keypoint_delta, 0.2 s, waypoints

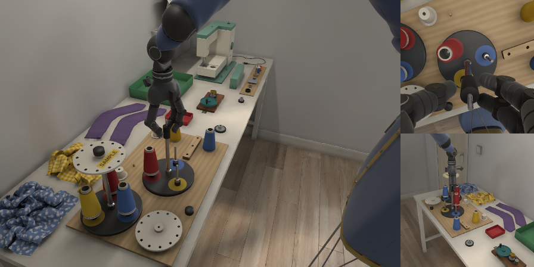R -94 521 748, 1 100 1, 69 -1 72, 28, tips 0 -26 177, 15 25 178, -15 25 178. Base. Camera 1503, 2 58 81, 100 -4 0

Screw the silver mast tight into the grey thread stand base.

R502500500518499493478500507t500500500i500500500m500500500 B500500500
